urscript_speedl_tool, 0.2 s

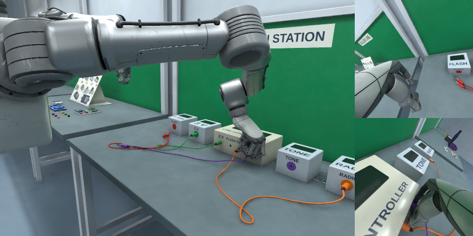R 247 343 792, -10 98 19, 63 21 -74, 2, tips 18 40 120, 19 67 123, 7 48 68, -11 47 60. L -232 122 1090, 5 100 -2, -16 -1 -99, 9, tips 17 -33 122, 18 -69 124, 7 -47 80, -11 -43 71. Base. Camera 376, 0 25 97, 100 0 0

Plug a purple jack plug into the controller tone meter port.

speedl(in_tool([-0.003, 0.001, -0.013, 0.00, 0.00, 0.00]), a=5) # right
rq_move(246) # right
set_thumb([0.000, -0.013, 0.002]) # right
set_index([0.000, 0.008, -0.001]) # right
set_middle([0.000, 0.000, 0.000]) # right
set_ring([0.000, 0.000, 0.000]) # right
speedl(in_tool([0.000, 0.000, 0.000, 0.00, 0.00, 0.00]), a=5) # left
rq_move(233) # left
set_thumb([0.000, 0.000, 0.000]) # left
set_index([0.000, 0.000, 0.000]) # left
set_middle([0.000, 0.000, 0.000]) # left
set_ring([0.000, 0.000, 0.000]) # left
set_base([0.000, 0.000, 0.00])
